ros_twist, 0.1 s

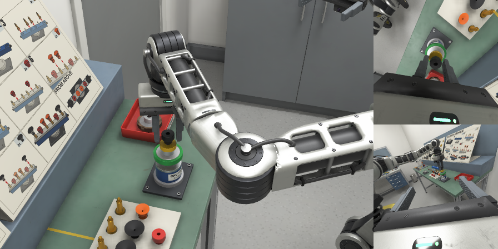R 378 -181 261, 18 98 -7, 98 -18 -6, 110. L 496 302 134, 0 0 -100, 76 65 0, 35. Base. Camera 34 909 807, 43 -63 -65, -82 -57 1

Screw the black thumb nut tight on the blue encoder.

right_twist: {linear: {x: 0.000, y: 0.000, z: 0.000}, angular: {x: 0.00, y: 0.00, z: 0.00}}
right_gripper: {position: 0.110}
left_twist: {linear: {x: 0.000, y: -0.001, z: 0.006}, angular: {x: 0.01, y: 0.01, z: 2.24}}
left_gripper: {position: 0.035}
cmd_vel: {linear: {x: 0.000, y: 0.000}, angular: {z: 0.00}}
